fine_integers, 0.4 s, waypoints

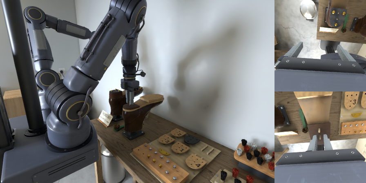R 400 -59 208, 0 0 -100, -1 -100 0, 21. L 364 258 340, 0 0 -100, 0 -100 0, 110. Base. Camera -43 -671 473, 61 75 -27, 78 -63 0
40048,-5934,20850,-31415,159,44,2060,36368,25796,34021,31408,3,-37,11000,0,0,0

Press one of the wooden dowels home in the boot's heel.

40022,-5915,21444,-31425,149,44,2060,36348,25804,34040,31410,3,-37,11000,-18,-8,1
